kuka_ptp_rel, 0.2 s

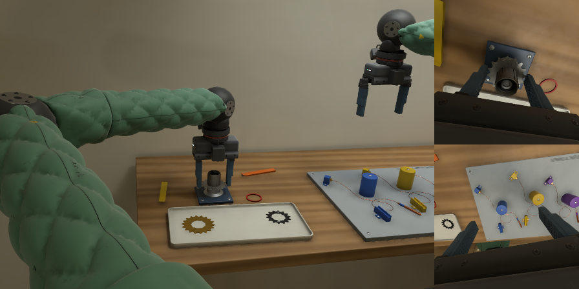R joints 111 56 -98 92 -78 99 -144, 813 -411 222, 0 0 -100, 0 -100 0, 110. L joints 98 24 -102 83 98 -82 52, 876 18 31, 0 0 -100, -12 -99 0, 67. Torso joints 503. Camera -32 322 521, 88 -30 -37, -31 -95 4

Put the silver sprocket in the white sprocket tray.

L: PTP_REL {A1 0.19, A2 0.05, A3 0.18, A4 0.01, A5 0.13, A6 -0.28, A7 -0.03}
L: GRIP(56.0)
